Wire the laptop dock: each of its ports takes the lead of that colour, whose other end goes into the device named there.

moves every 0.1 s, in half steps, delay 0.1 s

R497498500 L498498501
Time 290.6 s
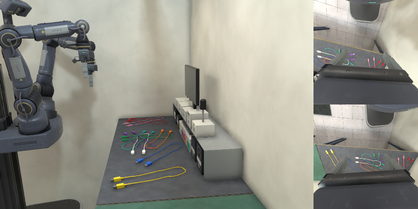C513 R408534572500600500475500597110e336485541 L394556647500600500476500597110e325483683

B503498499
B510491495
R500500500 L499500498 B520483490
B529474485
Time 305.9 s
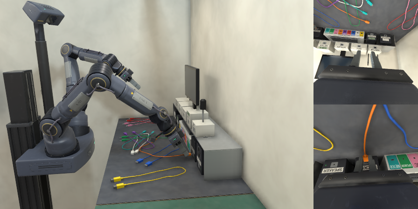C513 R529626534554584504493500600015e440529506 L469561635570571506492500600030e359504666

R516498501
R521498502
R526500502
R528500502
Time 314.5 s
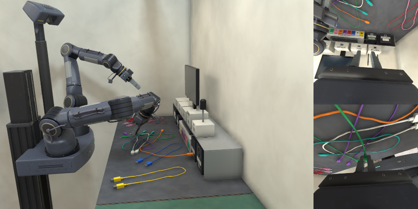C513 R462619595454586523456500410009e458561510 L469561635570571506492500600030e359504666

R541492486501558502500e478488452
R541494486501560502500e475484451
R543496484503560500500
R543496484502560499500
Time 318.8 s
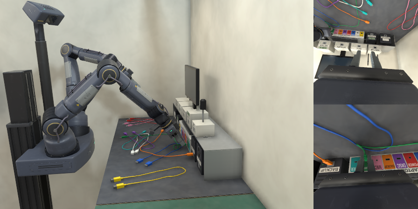C513 R528626566559581504493500600009e443526533 L469561635570571506492500600030e359504666

R518498502
R520498501
R520498501
hold
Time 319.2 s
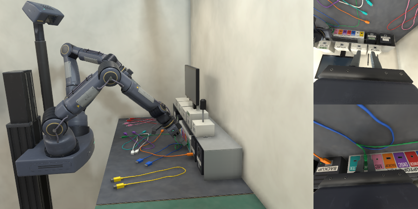C513 R530626566558581504493500600009e445528532 L469561635570571506492500600030e359504666

hold
hold
R517498500
R523498501
R524498500
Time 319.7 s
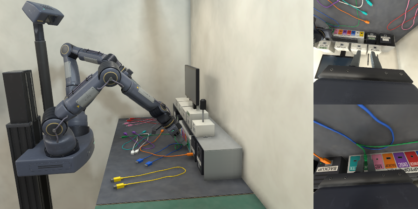C513 R530626566558581504493500600009e445528532 L469561635570571506492500600030e359504666

hold
hold
R510498500
R499498498
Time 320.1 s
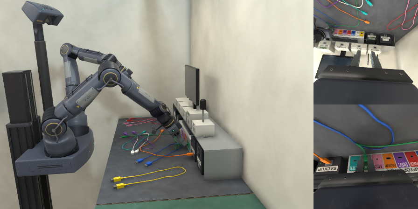C513 R530626566557582504493500600009e445529531 L469561635570571506492500600030e359504666

R496498498
R497498500
R497498500
hold
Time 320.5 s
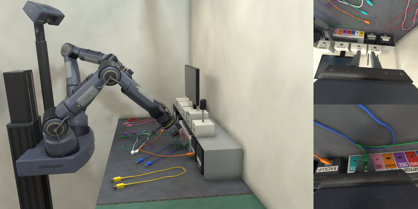C513 R530626566559581504493500600009e444527533 L470561635570571506492500600030e360504666

hold
hold
hold
R494498499
hold
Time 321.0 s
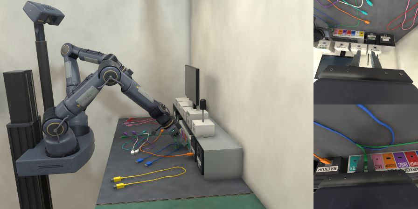C513 R530626566559580504493500600009e444527533 L469561635570571506492500600030e359504667

hold
R494496499500500500510
R494496499500500500509
hold
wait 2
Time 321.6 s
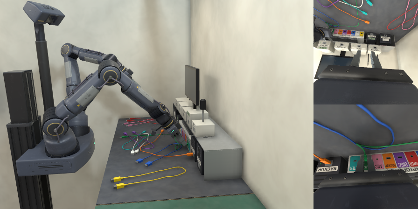C513 R530626566559580504493500600011e444527533 L469561635570571506492500600030e359504667

hold
R497498500
R488482504
R478462513500498500500
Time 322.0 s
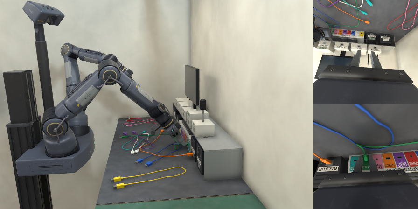C513 R529626566559580504493500600018e444527533 L469561635570571506492500600030e359504666

R466450539500486500500
R459452563500472503511
R459466578498462504500
R463478583498454504500
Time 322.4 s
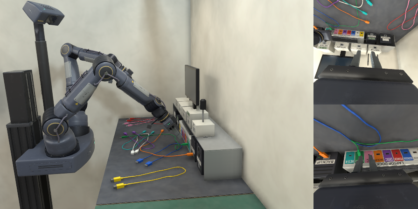C513 R523617574558581510483500599018e439522531 L469561635570571506492500600030e359504667

R467486585498452504500
R468490584501450504500
R468496584501448504500
R471500580498448504500
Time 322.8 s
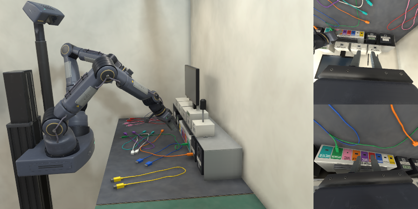C513 R516614591549583527451500587029e442524526 L469561635570571506492500600030e359504666

R472500581497448502500e541554488
R472500581497448502500
R471502580497448502500
R469504581497450502500
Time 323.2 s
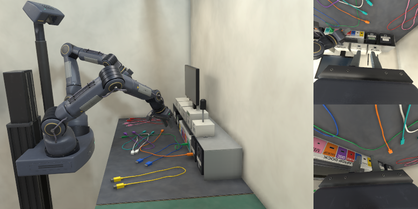C513 R511614608534584541423500564029e449535524 L469561635570571506492500600030e359504666

R470506582497452502500
R470510585497452502500
R473514576498460501500
R474518567499470498500
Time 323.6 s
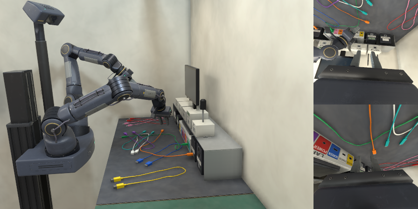C513 R505616625516586548406500533029e456546532 L469561635570571506492500600030e359504666

R481522550499482498500
R488522531
R495516513
hold
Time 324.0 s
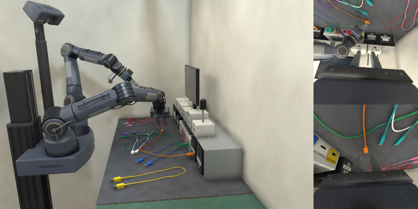C513 R501620637509587549402500518029e458552541 L469561635570571506492500600030e359504666

R499498498
hold
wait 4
R502498499
hold
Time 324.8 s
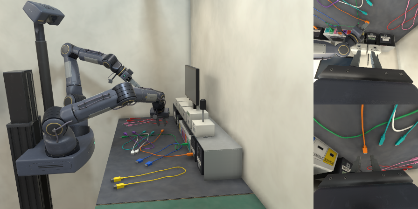C513 R501621637509587549402500519029e458553541 L469561635570571506492500600030e359504666

hold
hold
R499510498
R499520498500502500500
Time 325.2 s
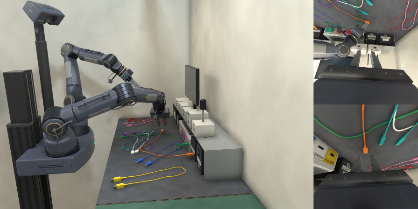C513 R501621637509587549402500519029e458553542 L469561635570571506492500600030e359504666

R498528501500504500500
R498528501
R498526501e506520501
R499522498
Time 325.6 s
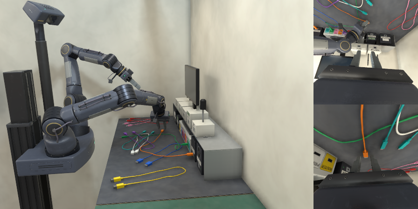C513 R501627638510587549402500520029e459555542 L469561635570571506492500600030e359504666

R499514498
R499508498
R499504498
hold
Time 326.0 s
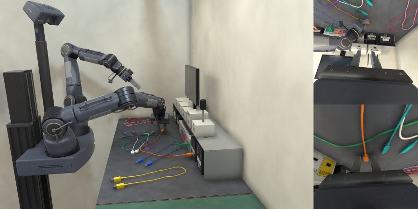C513 R501630638510587549402500520029e460557543 L469561635570571506492500600030e359504666

hold
R499498498500500500471
hold
hold
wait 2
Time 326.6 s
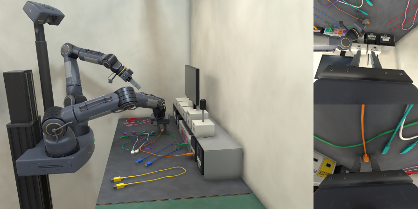C513 R501630638510587549402500520021e460558543 L469561635570571506492500600030e359504666

hold
hold
hold
R500476493500502500500
R502454482500506500500
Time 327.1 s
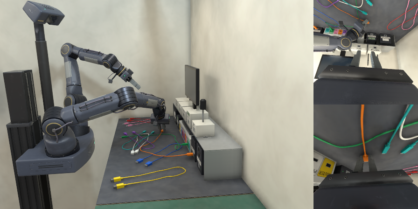C513 R501630638510587549402500520015e460558543 L469561635570571506492500600030e359504666

R511442460502520499500
R518444438503536500500
R523450425503546500500
R523462425500550500500
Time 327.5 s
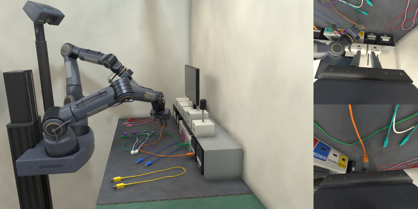C513 R504620630517586548406500534015e457548536 L469561635570571506492500600030e359504667

R523472425500552500500e467440474
R525474424502554499500
R523480422502554499500
R523482425502554499500
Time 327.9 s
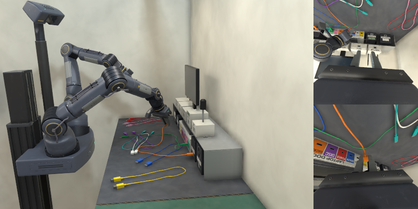C513 R510613613536585537428500570015e450534530 L469561635570571506492500600030e359504666

R523488425500554497500
R525496421500554497500
R527508420500554497500
R529522423502552499500
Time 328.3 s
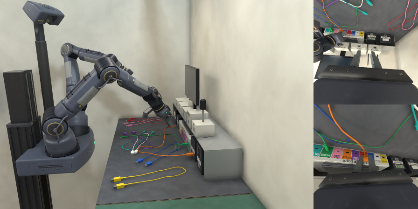C513 R515612597549585522460500592015e442524532 L469561635570571506492500600030e359504666

R525540438500546500500
R524552454499538498500e514518534
R516552474499524498500
R511542487500512497500
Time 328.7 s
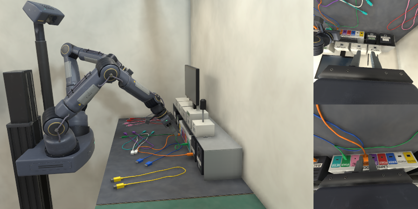C513 R521621585554584506489500599015e442524538 L469561635570571506492500600030e359504666

R507524495
R503508500500500500500
R502498499
hold
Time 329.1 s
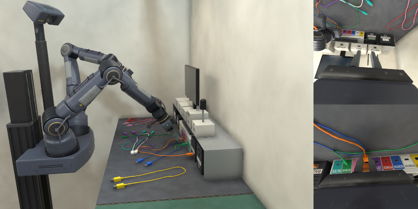C513 R522625584554584504492500600015e444527541 L469561635570571506492500600030e359504666

R500500500
hold
hold
R499498498
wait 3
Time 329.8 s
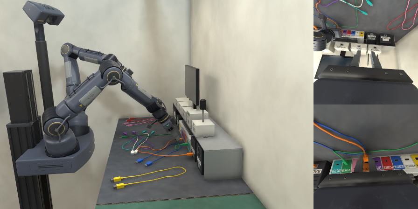C513 R523625584554584504492500600015e444528541 L469561635570571506492500600030e359504666

R504500499
R509500499502500499500
R512500499
R514498500
R514498500
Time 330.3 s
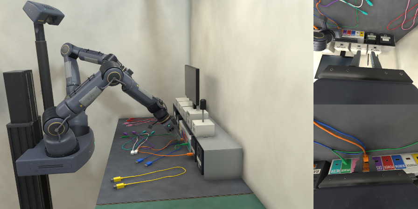C513 R524626584554584505492499600015e445529541 L469561635570571506492500600030e359504666

R516498501
R517498500
R520498501
R524498500
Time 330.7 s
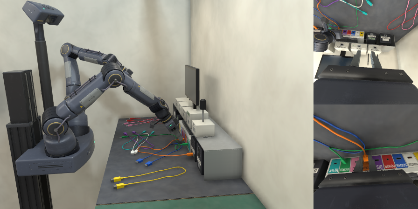C513 R526626584553584505492499600015e447531540 L469561635570571506492500600030e359504666

R527498500
hold
hold
R522498499
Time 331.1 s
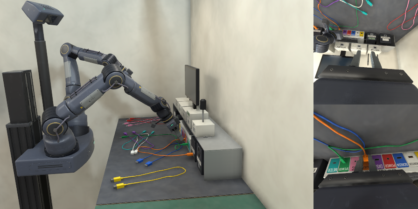C513 R528626585552585504492500600015e448532540 L469561635570571506492500600030e359504666

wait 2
R509498499
R498498497
R496498498
R496498498
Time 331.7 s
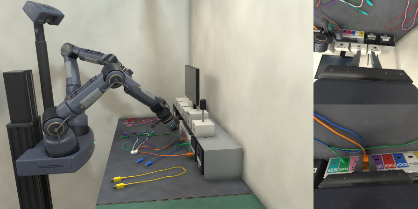C513 R528626585554584505492499600015e447531540 L470561635570571506492500600030e359504666

hold
hold
R496498498500500500510
R496498498500500500509
hold
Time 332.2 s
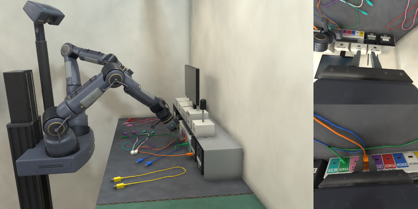C513 R528626585554584505492499600015e447531540 L469561635570571506492500600030e359504667

R496498498
hold
hold
R493488500
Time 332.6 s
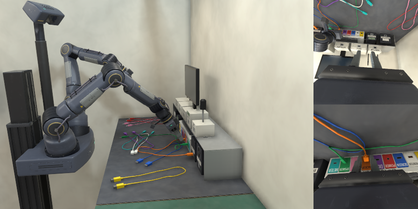C513 R527626584554584505492499600024e447530540 L469561635570571506492500600030e359504667

R482468503
R465452510500492500500
R447444523500478500500
R437452535498466501500
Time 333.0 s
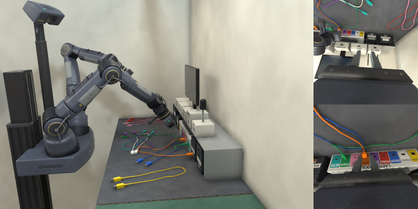C513 R522619586554584507488499599024e443526539 L469561635570571506492500600030e359504666

R431466548500458503500
R433484555500452503500
R436494555500450503500
R438500558500448503500
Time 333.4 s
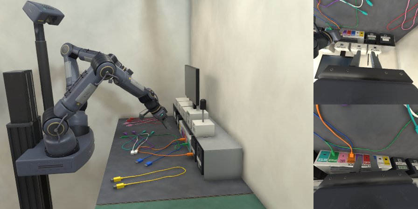C513 R509613596548585523458500591024e439521533 L469561635570571506492500600030e359504666

R441502562498446501500e520522473
R445504564498446501500e528532478
R450502565498448501500
R454504570500450503500
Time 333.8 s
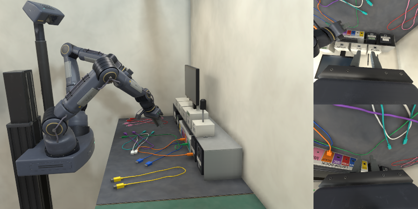C513 R497614609535586538427500568024e442524528 L469561635570571506492500600030e359504666

R458504576498452501500
R465508576498456501500
R471516570498462501500
R478524552500472500500
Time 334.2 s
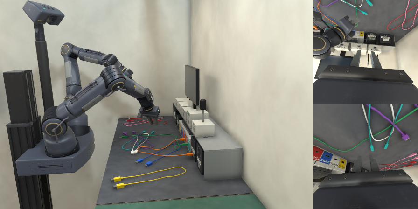C513 R490615623522586545410500543024e449533530 L469561635570571506492500600030e359504666

R484532533500484500500
R493526515
R498514504
hold
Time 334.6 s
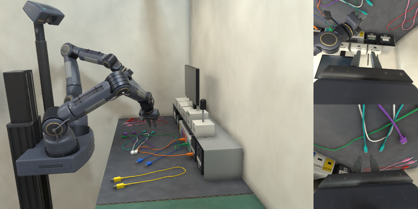C513 R487621631515587547405500531024e453540535 L469561635570571506492500600030e359504666

hold
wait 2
R496508498
R496518498
R494526499
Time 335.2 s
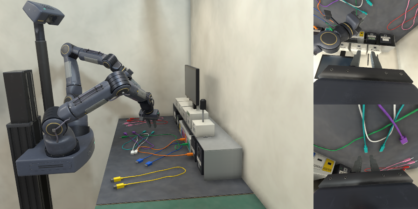C513 R487622631515587547405500531024e453540535 L469561635570571506492500600030e359504666

R497528500
R497528500
R497522500e507516503
R496516498
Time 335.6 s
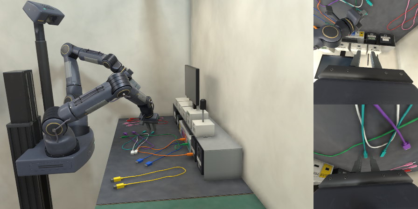C513 R486628631515587547405500531024e454542537 L469561635570571506492500600030e359504666

R499510498
hold
hold
hold
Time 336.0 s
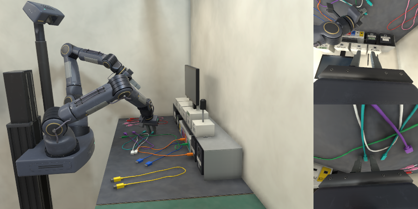C513 R486630631515587547405500531024e455544537 L469561635570571506492500600030e359504667

R499498498500500500476
hold
hold
hold
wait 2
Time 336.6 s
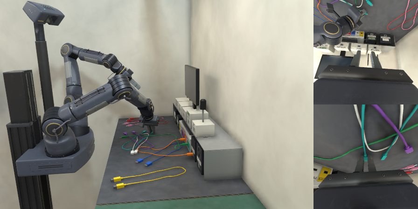C513 R486630631515587547405500531011e455544537 L469561635570571506492500600030e359504667

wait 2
R502478489
R507456475502504499500
R520444452502516499500
R531448429500526500500
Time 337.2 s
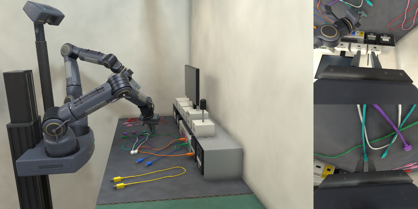C513 R487626629516586548405500532011e454541534 L469561635570571506492500600030e359504667

R541454412500534500500
R542464407502540499500
R540472408502542499500e466458463
R540476408502544499500e466460470
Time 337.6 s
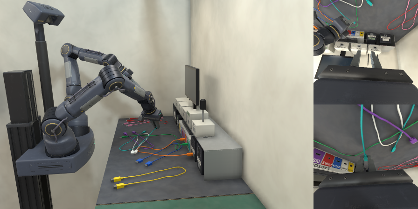C513 R495617613527586543415500553011e447531525 L469561635570571506492500600030e359504667

R540480411502544499500e466464480
R542482407500548497500e466464487
R540486408499548498500e470470492
R542488407499546498500e473474497
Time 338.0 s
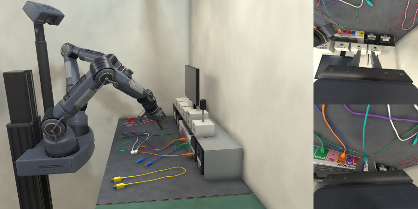C513 R503613596539585535433499575011e440523520 L469561635570571506492500600030e359504666

R542492407502544499500e479482498
R543498406500544497500e486488498
R545510407500542497500
R545522412499540498500
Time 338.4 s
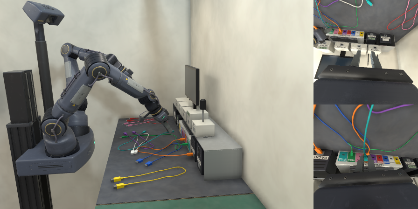C513 R512611576549585521462499592011e435519518 L469561635570571506492500600030e359504666

R540538425499534498500
R534548444499526498500
R523550467500514497500
R516544484502506499500
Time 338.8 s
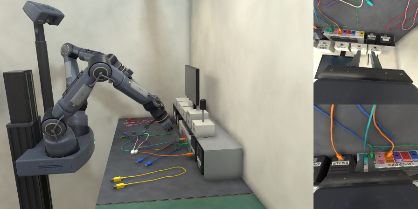C513 R521617559553584507488500599011e438521521 L469561635570571506492500600030e359504666

R507526495500502500500
R504508499
hold
R500498500
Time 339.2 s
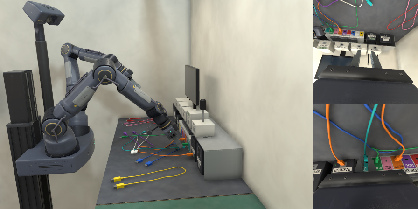C513 R524625556554584504493500600011e441525523 L469561635570571506492500600030e359504666

R500498500
hold
hold
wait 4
R507500500
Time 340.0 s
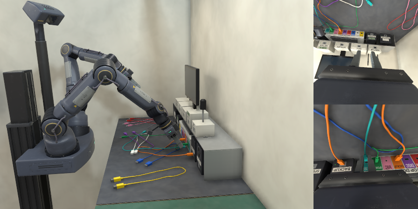C513 R525625556554584504492500600011e442525523 L469561635570571506492500600030e359504666

R516502501501500502500
R517504503
R514502500
R516498501
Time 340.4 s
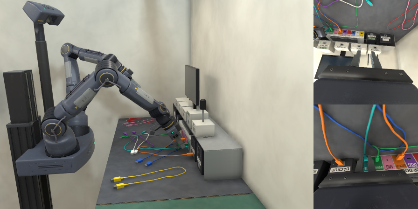C513 R528626557553585504492499600011e443527522 L469561635570571506492500600030e359504666

R518496502
R526496502
R528496502
R524498500
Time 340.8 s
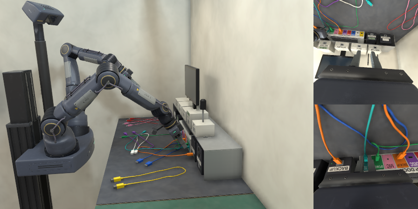C513 R529626557551586504493500600011e445529522 L469561635570571506492500600030e359504666

hold
hold
hold
R510498500
R499498498
